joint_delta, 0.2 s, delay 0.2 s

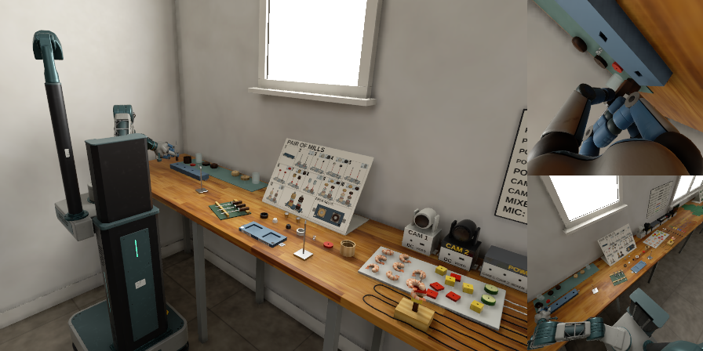R joints 57 -28 42 103 51 -3 -43, 447 -602 950, -3 -87 -48, 100 -3 0, 9, tips 0 -13 157, -23 0 98, 0 15 157, 14 0 132. Torso joints 589. Base. Camera -1471 504 1558, 66 -67 -33, -71 -71 2

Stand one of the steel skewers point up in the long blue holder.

R504497521506492461508491t500504498i499500501m500493497r503500498 B500500500
